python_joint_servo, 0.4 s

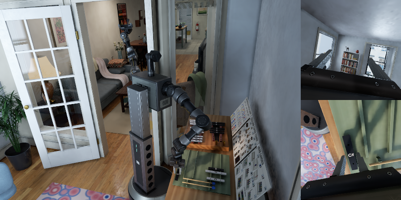R joints -19 71 -120 100 54 -23 -137, -142 -507 37, 0 1 -100, 53 -85 0, 32. L joints 125 50 -4 55 -60 80 139, 175 491 1081, -63 -71 33, -75 66 -3, 110. Torso joints 860. Base. Camera -1086 -1409 1241, 57 71 -40, 76 -64 -6
right.servo_j([-0.325, 1.246, -2.103, 1.743, 0.938, -0.405, -2.391])
right.gripper.move(0.032)
left.servo_j([2.180, 0.880, -0.068, 0.960, -1.045, 1.400, 2.428])
left.gripper.move(0.110)
torso.move(0.860)
base.move(0.000, 0.000, 0.000)

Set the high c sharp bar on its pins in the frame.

right.servo_j([-0.317, 1.227, -2.093, 1.712, 0.914, -0.408, -2.368])
